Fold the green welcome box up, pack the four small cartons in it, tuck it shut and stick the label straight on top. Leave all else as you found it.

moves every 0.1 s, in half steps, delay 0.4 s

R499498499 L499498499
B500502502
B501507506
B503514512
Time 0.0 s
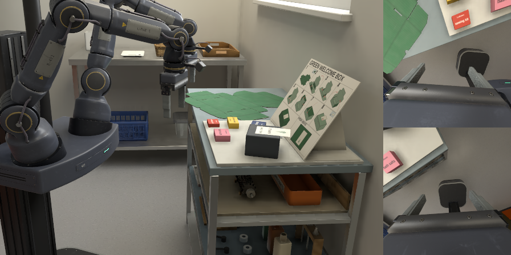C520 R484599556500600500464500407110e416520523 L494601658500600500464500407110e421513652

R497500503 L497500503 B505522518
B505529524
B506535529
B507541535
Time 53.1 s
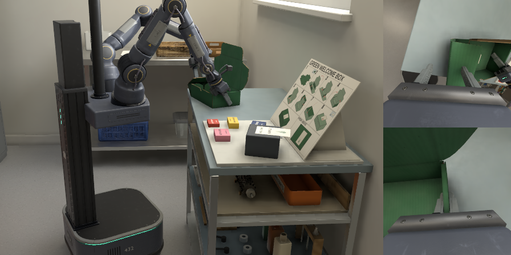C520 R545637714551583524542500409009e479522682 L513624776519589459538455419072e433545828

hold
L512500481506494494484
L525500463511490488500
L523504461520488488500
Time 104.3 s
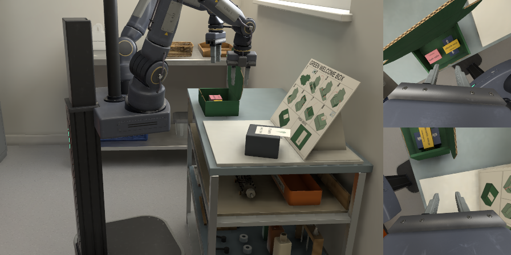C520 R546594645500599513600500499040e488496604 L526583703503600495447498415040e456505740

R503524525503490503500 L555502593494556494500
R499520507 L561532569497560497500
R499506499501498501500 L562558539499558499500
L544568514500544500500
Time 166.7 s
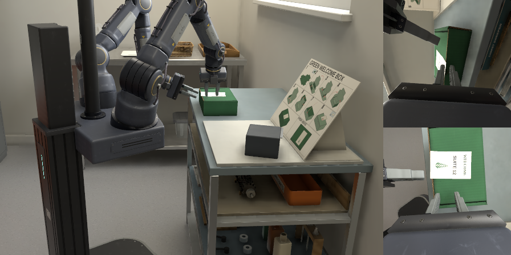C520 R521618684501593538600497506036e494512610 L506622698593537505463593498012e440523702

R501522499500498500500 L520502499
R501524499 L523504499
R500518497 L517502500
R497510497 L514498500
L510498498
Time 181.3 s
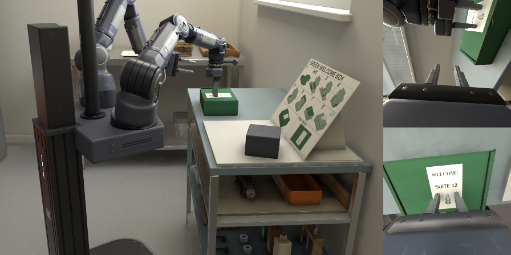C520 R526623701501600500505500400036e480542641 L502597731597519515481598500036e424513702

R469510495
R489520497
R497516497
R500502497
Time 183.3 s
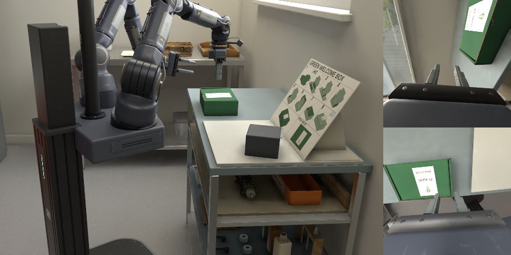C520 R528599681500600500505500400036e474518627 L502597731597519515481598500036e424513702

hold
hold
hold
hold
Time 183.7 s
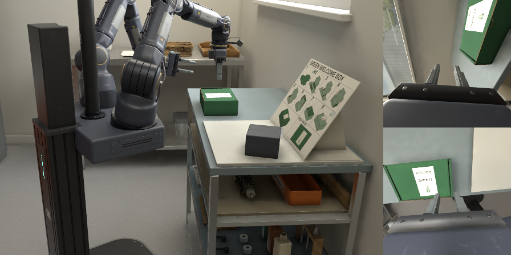C520 R528599681500600500505500400036e474518627 L502597731597519515481598500036e424513702

hold
hold
hold
hold
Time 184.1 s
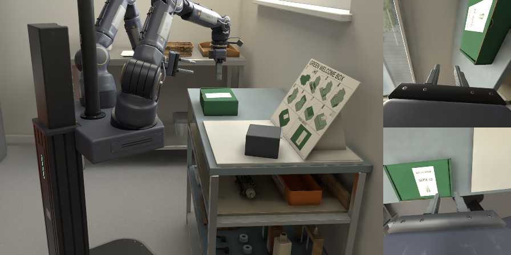C520 R528599681500600500505500400036e474518627 L502597731597519515481598500036e424513702

done
